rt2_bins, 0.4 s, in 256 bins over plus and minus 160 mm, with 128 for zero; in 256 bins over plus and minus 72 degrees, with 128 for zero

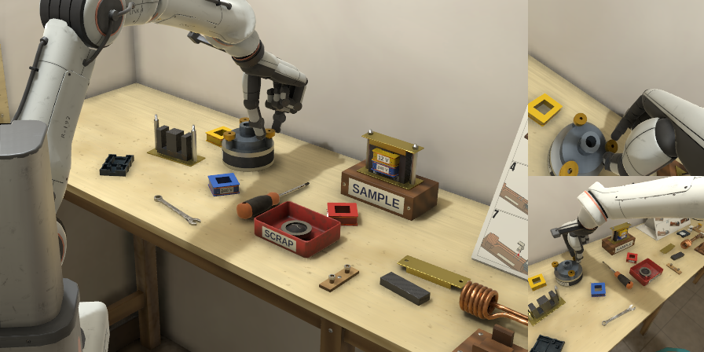R 644 -421 88, 0 0 -100, 66 -75 0, 12, tips 21 43 177, 22 90 178, 9 64 89, -14 60 80, -31 60 73. Base. Camera -1066 -262 799, 90 -8 -43, -8 -100 1

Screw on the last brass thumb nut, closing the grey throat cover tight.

0 128 127 129 127 129 163 221 128 126 128 127 131 128 128 127 135 128 126 134 129 124 133 128 128 128
